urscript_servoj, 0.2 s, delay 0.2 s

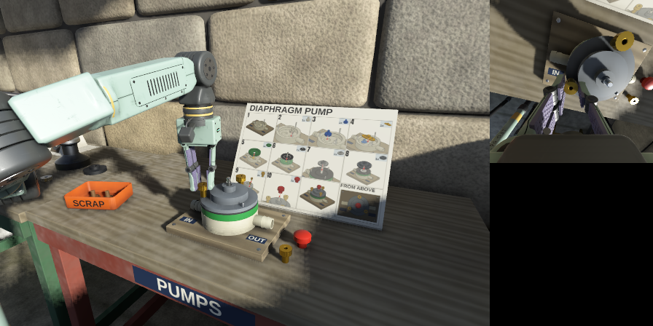R joints 114 110 -70 112 -64 99 165, 476 -328 124, 0 0 -100, 32 -95 0, 22. Torso joints 560. Base. Camera 8 -710 372, 82 47 -33, 49 -87 -1
servoj([1.9873, 1.9280, -1.2284, 1.9489, -1.1105, 1.7335, 2.8801])
rq_move(207)
set_torso([0.560])
set_base([0.000, 0.000, 0.0000])

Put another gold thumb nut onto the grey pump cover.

servoj([1.9892, 1.9344, -1.2305, 1.9516, -1.1061, 1.7279, 2.9240])
rq_move(175)
